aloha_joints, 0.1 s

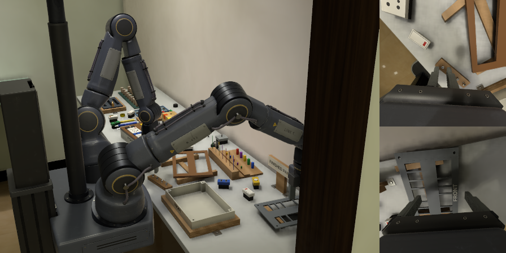R joints 6 57 -2 63 -21 59 9, 612 -271 819, 0 0 -100, -8 -100 0, 110. L joints -13 28 -15 141 -48 18 97, 280 200 807, -1 0 -100, 77 -64 -1, 19. Torso joints 485. Base. Camera -200 -1285 1576, 37 86 -36, 92 -40 -2
[-0.230, 0.493, -0.258, 2.456, -0.839, 0.311, 1.693, 0.17, 0.098, 0.989, -0.033, 1.103, -0.370, 1.037, 0.156, 1.00, 0.485, 0.000, 0.000, 0.000]

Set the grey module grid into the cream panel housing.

[-0.231, 0.491, -0.258, 2.458, -0.839, 0.313, 1.693, 0.17, 0.097, 0.985, -0.033, 1.110, -0.370, 1.034, 0.158, 1.00, 0.485, 0.000, 0.000, 0.000]
